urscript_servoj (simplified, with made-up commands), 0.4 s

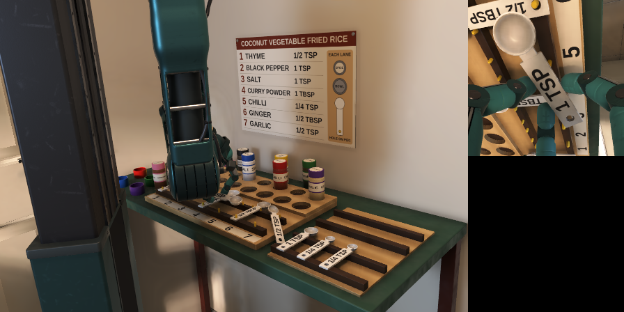R joints -97 -3 116 -43 -105 -89, 118 318 90, 1 22 -98, -100 6 1, 26, tips 0 -20 153, 22 13 153, -17 10 153. Torso joints 811. Base. Camera 109 -698 479, 6 96 -28, 99 -8 -7
servoj([-1.6986, -0.0482, 2.0310, -0.7502, -1.8309, -1.5587])
rq_move(209)
set_thumb([0.000, -0.020, 0.153])
set_index([0.022, 0.013, 0.153])
set_middle([-0.017, 0.010, 0.153])
set_torso([0.811])
set_base([0.000, 0.000, 0.0000])

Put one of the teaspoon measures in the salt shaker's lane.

servoj([-1.7089, 0.0869, 1.8657, -0.6305, -1.5339, -2.0577])
rq_move(215)
set_thumb([0.000, -0.020, 0.152])
set_index([0.020, 0.012, 0.152])
set_middle([-0.016, 0.009, 0.152])
set_base([0.000, 0.000, -0.0001])
